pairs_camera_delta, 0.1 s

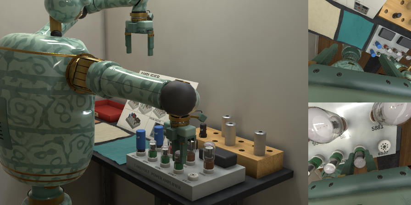R 83 187 1426, 1 97 25, 61 19 -77, 26. L -58 -202 1707, 1 97 24, 73 16 -67, 110. Base. Camera 624, 0 -97 -24

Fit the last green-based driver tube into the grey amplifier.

R: position x=+0 y=-3 z=-2 rotation rx=-0.1 ry=-0.1 rz=+0.2 grip=-8 | L: position x=+0 y=+0 z=+0 | base forward=+0 left=+0 turn_left=+0.0
